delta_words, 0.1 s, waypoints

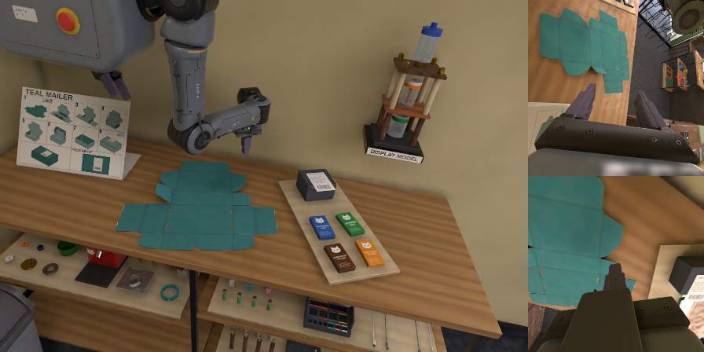R 0 666 1118, 1 100 1, 90 -1 44, 0. L -438 491 1118, 55 68 -49, -17 -48 -86, 70. Base. Camera 836, 6 57 82, 99 -10 0

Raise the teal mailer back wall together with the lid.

R right 1 near 1 tipaway 0 open 1 L down 1 tipaway 0 B484462556
